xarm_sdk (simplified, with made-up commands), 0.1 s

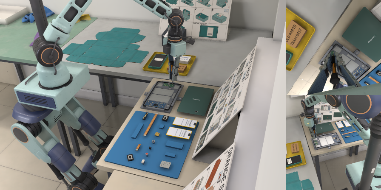R 482 274 843, -5 -5 -100, 79 -62 -1, 11. Base. Camera 889 -959 1642, -35 75 -57, 93 37 -8
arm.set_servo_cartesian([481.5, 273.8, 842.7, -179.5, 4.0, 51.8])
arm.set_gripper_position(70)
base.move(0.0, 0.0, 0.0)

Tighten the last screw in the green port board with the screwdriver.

arm.set_servo_cartesian([482.9, 271.0, 836.7, -180.1, 4.4, 24.3])
arm.set_gripper_position(38)
